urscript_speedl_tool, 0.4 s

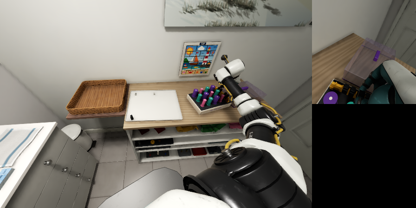R 484 465 641, -11 94 33, 95 0 31, 2, tips 16 35 124, 16 58 125, 7 45 63, -10 42 56, -22 42 51. Base. Head -29 46. Camera 641, 0 73 69, 100 0 0

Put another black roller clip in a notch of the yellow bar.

speedl(in_tool([-0.034, 0.065, 0.088, 0.01, -0.01, -0.02]), a=5)
rq_move(255)
set_thumb([0.000, 0.000, 0.000])
set_index([0.000, 0.000, 0.000])
set_middle([0.000, 0.000, 0.000])
set_ring([0.000, 0.000, 0.000])
set_little([0.000, 0.000, 0.000])
set_base([0.000, 0.000, 0.000])
set_head([0.00, 0.00])
